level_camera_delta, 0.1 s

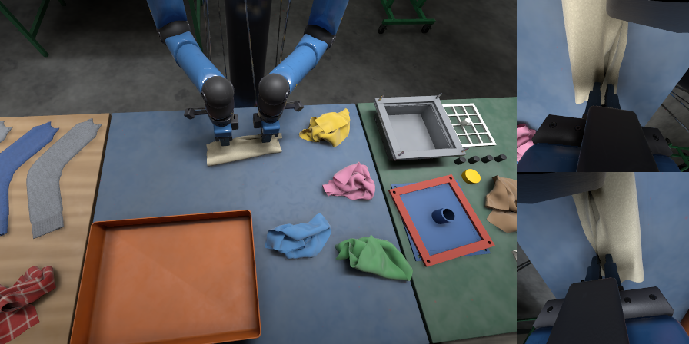R -73 670 393, 0 100 0, 13 0 -99, 12. L 63 670 410, -1 100 0, -13 0 99, 12. Base. Camera 704, 5 92 39, 100 -6 0

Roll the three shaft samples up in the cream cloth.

R500500500500500500490 L500500500 B500500500
